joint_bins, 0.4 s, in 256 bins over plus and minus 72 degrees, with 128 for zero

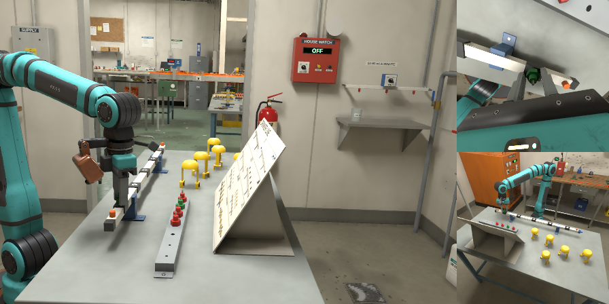R joints 21 -16 118 0 78 115, 455 -154 91, 0 0 -100, 69 -72 -1, 32. Camera 865 -1007 446, -16 96 -24, 98 17 4

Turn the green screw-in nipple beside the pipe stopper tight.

128 128 128 128 127 45 73
